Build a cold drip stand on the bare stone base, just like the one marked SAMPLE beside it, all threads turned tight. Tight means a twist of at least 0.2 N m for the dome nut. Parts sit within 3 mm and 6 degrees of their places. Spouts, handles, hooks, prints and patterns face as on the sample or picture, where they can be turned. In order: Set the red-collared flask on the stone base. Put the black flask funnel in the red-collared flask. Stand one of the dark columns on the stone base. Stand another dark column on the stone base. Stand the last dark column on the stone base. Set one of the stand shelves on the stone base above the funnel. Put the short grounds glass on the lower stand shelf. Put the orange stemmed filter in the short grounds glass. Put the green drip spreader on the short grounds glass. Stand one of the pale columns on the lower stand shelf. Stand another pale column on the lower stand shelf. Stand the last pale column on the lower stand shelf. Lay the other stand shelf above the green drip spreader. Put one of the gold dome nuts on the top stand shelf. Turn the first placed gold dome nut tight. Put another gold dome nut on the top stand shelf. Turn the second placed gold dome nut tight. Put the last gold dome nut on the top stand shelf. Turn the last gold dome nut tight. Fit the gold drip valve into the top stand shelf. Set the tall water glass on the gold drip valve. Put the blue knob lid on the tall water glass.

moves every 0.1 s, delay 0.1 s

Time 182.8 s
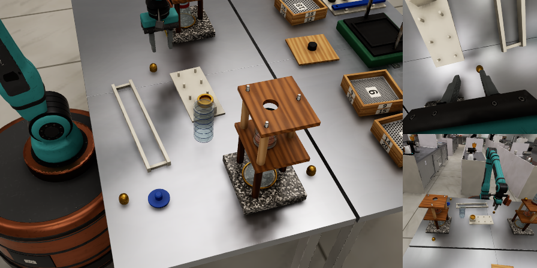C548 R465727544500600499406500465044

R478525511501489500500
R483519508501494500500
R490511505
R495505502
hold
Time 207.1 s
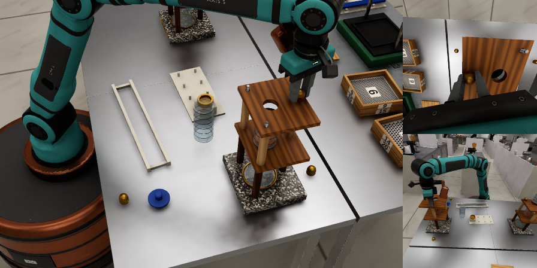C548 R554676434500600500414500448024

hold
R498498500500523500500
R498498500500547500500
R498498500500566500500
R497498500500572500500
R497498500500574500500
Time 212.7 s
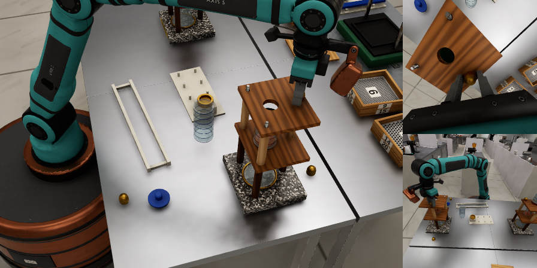C548 R553677434500600500523500597033

R498498500501431500500
R498498500500431500500
R499498500500431500500
R499498500500431500500
R498498500501433500500
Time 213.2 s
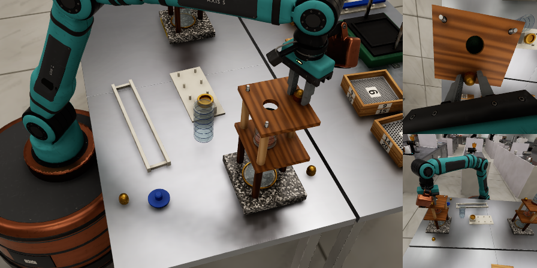C548 R553677434500600500432500573033

R498499500501451500500
R499499500500472500500
hold
R499498501500497500500
hold
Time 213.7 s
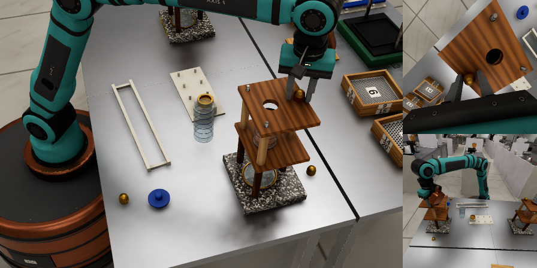C548 R553677434500600500402500519033

R498498500500500500479
hold
hold
hold
hold
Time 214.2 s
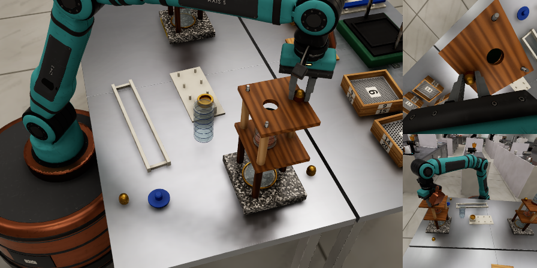C548 R554677434500600500402500518024

hold
R497498500500521500500
R497499500500542500500
R497499500500559500500
R497499500500564500500
R497499500500566500500
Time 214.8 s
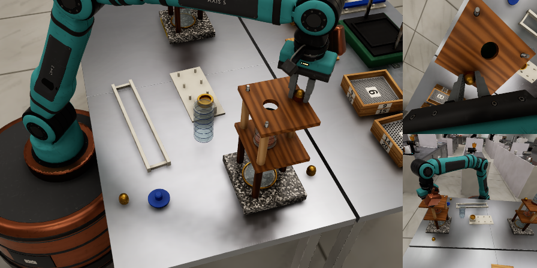C548 R554677434500600500414500551024

R497499500500567500500
R497499500500567500500
R497499500500567500500
R497499500500566500500
R497499500500566500500
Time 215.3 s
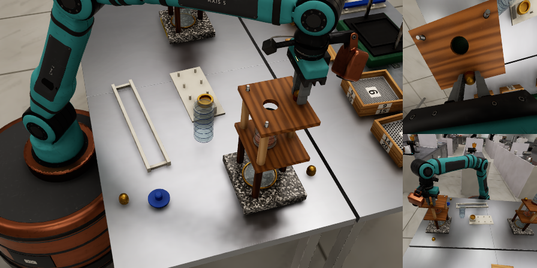C548 R554677434500600500489500599024

R497499500500566500500
R497499500500567500500
R497499500500567500500
R497499500500566500500
R497499500500564500500
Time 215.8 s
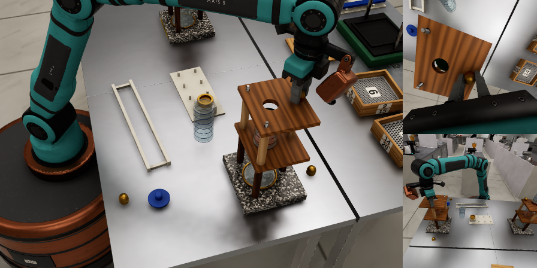C548 R554677434500600500573500568024

R497499500500562501500
R498499499500558501500
R498499499500554500500
R497498499500547500500
R497498499500539500500
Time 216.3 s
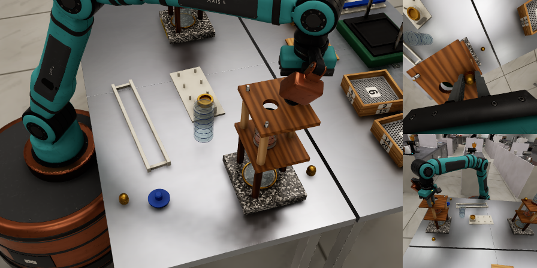C548 R554677434500600500600500491024

R497498500500531501500
R497498500500523501500
R497498501500515501500
R497498500500508500500
hold
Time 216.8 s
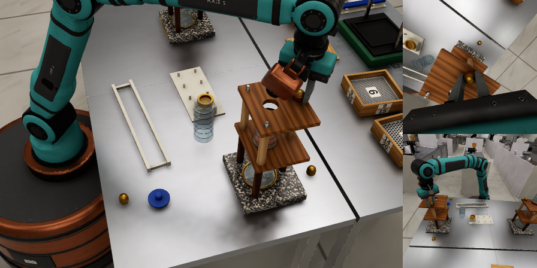C548 R554677434500600500588500452024

hold
hold
R497498501500510500500
R498498501500519500500
R498498501500525500500
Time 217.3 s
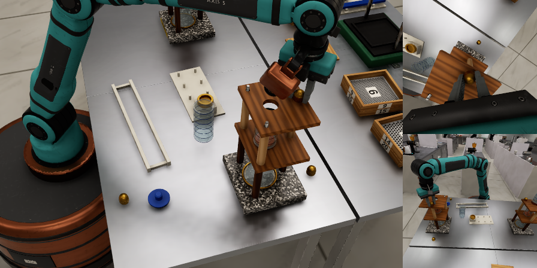C548 R554677434500600500584500446024

R498498500500526500500
R497498500500523500500
R497499500500520500500
R498499501500516500500
R498499501500512500500
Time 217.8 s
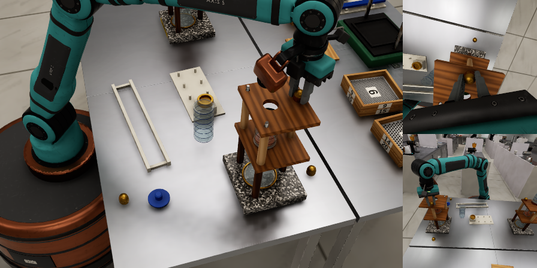C548 R554677434500600500564500423024

hold
hold
hold
hold
R499498500500500500500
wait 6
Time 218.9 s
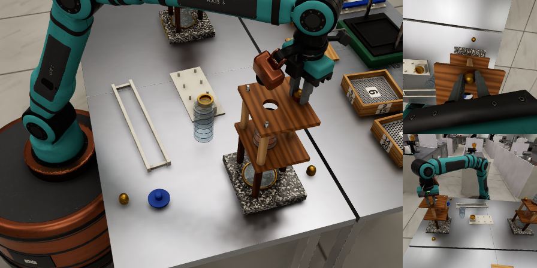C548 R554677434500600500558500419023

hold
R499498500500500500513
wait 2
R498499500
R498497501
R498490501500502500500
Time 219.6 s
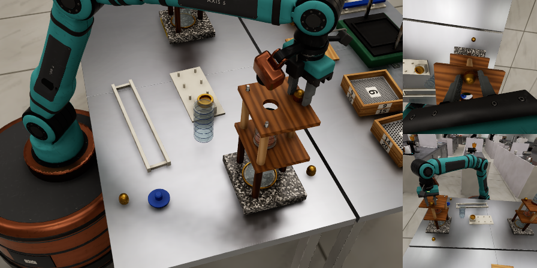C548 R554677434500600500558500419036

R497481501
R495469500
R490462499500499500508
R476463496500496500500
R460472492500493500500
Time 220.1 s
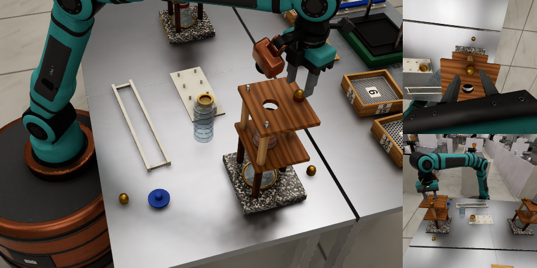C548 R552667434500600500557500418044

R445486489500487500500
R436497488500482500500
R435507488500478500500
R436512488500476500500
R438516488500475500500
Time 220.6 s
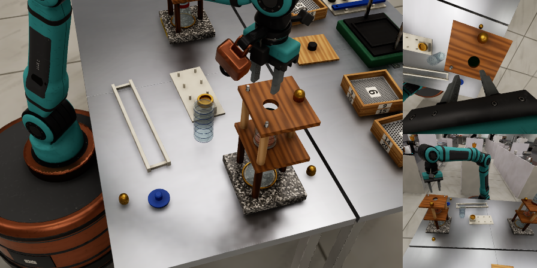C548 R530664429500600500574500432044

R438518489500475500500
R438519489500475500500
R438519489500476500500
R439519488499475500500
R439519488499475500500
